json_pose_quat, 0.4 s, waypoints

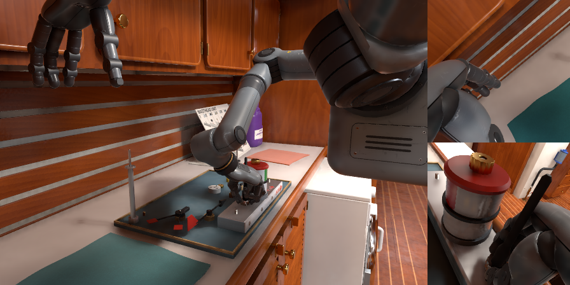R 382 -122 65, 16 -27 -95, -78 -63 5, 17, tips 16 31 123, 25 64 124, 6 64 123, -13 40 63. L 429 335 397, 0 0 -100, -100 0 0, 96, tips 17 13 122, 29 -106 123, 6 -107 125, -18 -107 121. Base. Camera 48 630 390, 49 -85 -20, -87 -50 -1
{"right": {"position": [0.382, -0.122, 0.065], "rotation": [0.090, 0.893, -0.421, 0.132], "gripper": 0.017, "thumb": [0.016, 0.031, 0.123], "index": [0.025, 0.064, 0.124], "middle": [0.006, 0.064, 0.123], "ring": [-0.013, 0.040, 0.063]}, "left": {"position": [0.429, 0.335, 0.397], "rotation": [0.001, -0.707, 0.707, -0.002], "gripper": 0.096, "thumb": [0.017, 0.013, 0.122], "index": [0.029, -0.106, 0.123], "middle": [0.006, -0.107, 0.125], "ring": [-0.018, -0.107, 0.121]}, "base": [0.000, 0.000, 0.000]}

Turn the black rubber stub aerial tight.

{"right": {"rotation": [0.140, 0.593, -0.789, 0.075], "gripper": 0.003, "thumb": [0.019, 0.040, 0.120], "index": [0.025, 0.060, 0.123], "middle": [0.006, 0.061, 0.122], "ring": [-0.013, 0.041, 0.058]}, "left": {"position": [0.428, 0.334, 0.397]}}
